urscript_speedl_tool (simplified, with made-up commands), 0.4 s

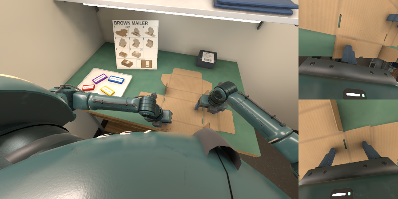R 304 552 343, 5 98 20, 96 0 -26, 84. L 81 545 267, 42 90 15, 89 -37 -25, 0. Base. Head 24 53. Camera 568, 0 80 60, 100 0 0

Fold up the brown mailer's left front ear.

right: speedl(in_tool([0.000, 0.000, 0.000, 0.00, 0.00, 0.00]), a=5)
right: rq_move(60)
left: speedl(in_tool([-0.006, -0.008, -0.054, 0.10, -0.01, 0.01]), a=5)
left: rq_move(255)
set_base([0.000, 0.000, 0.000])
set_head([0.00, 0.00])
